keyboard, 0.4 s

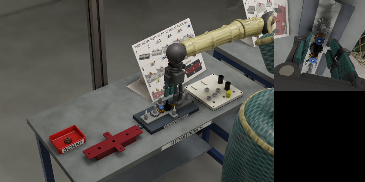R 167 1109 1432, 0 100 1, 60 0 -80, 46. Base. Camera 1211, 0 60 80, 100 0 0

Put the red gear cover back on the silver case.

> a49 r21 s43
